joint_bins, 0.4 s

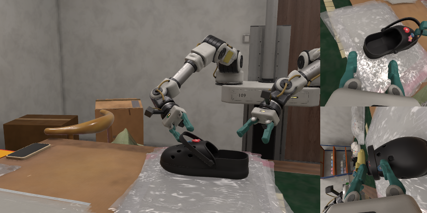R joints 7 71 -27 63 -72 -66 -59, 677 -262 130, 68 59 -43, 1 -60 -80, 30. L joints 18 74 59 81 -111 20 -126, 642 -64 128, 63 -44 -64, -57 -82 0, 72. Torso joints 625. Camera 1569 -73 376, -94 -28 -18, -29 96 0

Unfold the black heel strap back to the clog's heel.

128 128 128 128 128 128 128 1 128 128 128 128 128 128 128 255 128
